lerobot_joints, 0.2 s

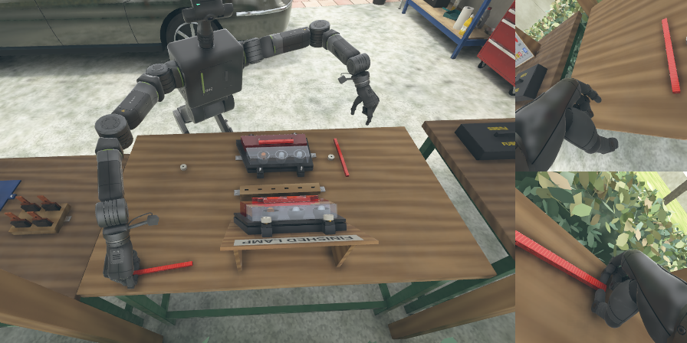R joints 99 50 -98 38 83 -49 18, 675 -582 -4, -1 -3 -100, 90 -43 0, 1, tips 18 34 106, 19 57 107, 6 44 71, -10 40 63, -21 39 57. L joints 128 72 -118 88 88 -53 18, 573 462 73, 0 0 -100, -100 -1 0, 47, tips 15 -5 125, 15 -89 126, 6 -43 74, -10 -40 66, -21 -39 60. Torso joints 177. Base. Camera 1078 -396 783, -54 34 -77, 54 84 -1
{"right_j1.pos": 98.8, "right_j2.pos": 49.9, "right_j3.pos": -97.5, "right_j4.pos": 37.9, "right_j5.pos": 83.4, "right_j6.pos": -48.9, "right_j7.pos": 18.2, "right_grip.pos": 1, "right_thumb_x.pos": 17.6, "right_thumb_y.pos": 34.3, "right_thumb_z.pos": 105.7, "right_index_x.pos": 19.5, "right_index_y.pos": 57.0, "right_index_z.pos": 107.4, "right_middle_x.pos": 6.5, "right_middle_y.pos": 43.9, "right_middle_z.pos": 71.3, "right_ring_x.pos": -9.7, "right_ring_y.pos": 39.9, "right_ring_z.pos": 63.0, "right_little_x.pos": -20.9, "right_little_y.pos": 39.0, "right_little_z.pos": 57.1, "left_j1.pos": 127.7, "left_j2.pos": 71.9, "left_j3.pos": -118.3, "left_j4.pos": 87.9, "left_j5.pos": 87.8, "left_j6.pos": -52.9, "left_j7.pos": 17.9, "left_grip.pos": 49, "left_thumb_x.pos": 15.1, "left_thumb_y.pos": -4.5, "left_thumb_z.pos": 124.6, "left_index_x.pos": 15.1, "left_index_y.pos": -89.2, "left_index_z.pos": 125.8, "left_middle_x.pos": 5.9, "left_middle_y.pos": -43.5, "left_middle_z.pos": 74.0, "left_ring_x.pos": -9.6, "left_ring_y.pos": -39.9, "left_ring_z.pos": 66.1, "left_little_x.pos": -21.0, "left_little_y.pos": -39.3, "left_little_z.pos": 59.7, "t1.pos": 176.6, "forward.pos": 0.0, "left.pos": 0.0, "turn_left.pos": 0.0}

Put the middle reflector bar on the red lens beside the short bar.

{"right_j1.pos": 98.8, "right_j2.pos": 49.7, "right_j3.pos": -97.3, "right_j4.pos": 37.4, "right_j5.pos": 83.8, "right_j6.pos": -49.2, "right_j7.pos": 17.6, "right_grip.pos": 1, "right_thumb_x.pos": 19.7, "right_thumb_y.pos": 53.2, "right_thumb_z.pos": 95.6, "right_index_x.pos": 22.5, "right_index_y.pos": 39.0, "right_index_z.pos": 96.4, "right_middle_x.pos": 6.5, "right_middle_y.pos": 44.0, "right_middle_z.pos": 68.3, "right_ring_x.pos": -9.7, "right_ring_y.pos": 40.0, "right_ring_z.pos": 61.0, "right_little_x.pos": -20.0, "right_little_y.pos": 39.0, "right_little_z.pos": 54.3, "left_j1.pos": 127.7, "left_j2.pos": 71.9, "left_j3.pos": -118.3, "left_j4.pos": 87.8, "left_j5.pos": 87.8, "left_j6.pos": -52.9, "left_j7.pos": 17.9, "left_grip.pos": 49, "left_thumb_x.pos": 15.3, "left_thumb_y.pos": -4.6, "left_thumb_z.pos": 124.6, "left_index_x.pos": 15.1, "left_index_y.pos": -89.4, "left_index_z.pos": 125.8, "left_middle_x.pos": 5.7, "left_middle_y.pos": -43.5, "left_middle_z.pos": 74.1, "left_ring_x.pos": -9.7, "left_ring_y.pos": -39.9, "left_ring_z.pos": 65.9, "left_little_x.pos": -20.7, "left_little_y.pos": -39.3, "left_little_z.pos": 59.7, "t1.pos": 176.6, "forward.pos": -0.2, "left.pos": 0.1, "turn_left.pos": 0.0}
